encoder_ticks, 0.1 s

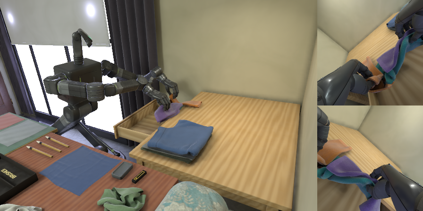R joints 98 -3 -95 71 -141 67 -102, 637 141 833, 24 4 -97, 96 16 24, 8, tips 16 45 122, 21 68 125, 4 68 125, -13 62 121, -27 66 109. L joints 46 50 -21 106 42 -72 24, 598 332 834, 21 -1 -98, -98 5 -21, 0, tips 15 -41 123, 21 -55 126, 3 -56 125, -13 -49 121, -27 -52 109. Torso joints 172. Base. Camera 1313 -963 1413, -50 77 -40, 85 52 -7
3164,2011,970,2855,449,2814,887,8,16,45,122,21,68,125,4,68,125,-13,62,121,-27,66,109,2572,2614,1812,3253,2524,1228,2322,0,15,-41,123,21,-55,126,3,-56,125,-13,-49,121,-27,-52,109,172,0,0,2048

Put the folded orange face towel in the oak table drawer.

3166,2012,971,2860,449,2817,890,0,21,78,101,20,45,117,5,58,121,-12,58,119,-28,66,109,2570,2617,1814,3257,2525,1228,2324,0,22,-80,99,20,-32,114,5,-42,118,-13,-49,121,-27,-52,109,172,0,0,2048
